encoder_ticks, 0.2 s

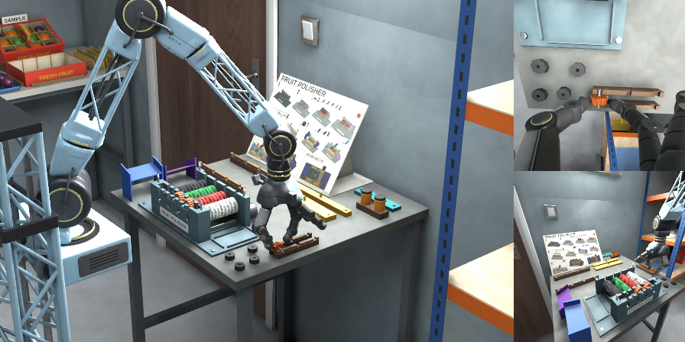R joints 27 21 -6 120 3 39 -33, 513 -293 51, 0 0 -100, 100 -4 0, 35, tips 0 -30 176, 30 125 157, 0 28 178, -30 125 157. Torso joints 386. Base. Camera -761 -1801 1104, 57 72 -40, 78 -62 0
2361,2283,1978,3417,2084,2495,1668,35,0,-30,176,30,125,157,0,28,178,-30,125,157,386,0,0,2048

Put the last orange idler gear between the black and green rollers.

2362,2294,1979,3424,2087,2478,1666,35,0,-30,176,30,125,157,0,28,177,-30,124,157,386,0,0,2048
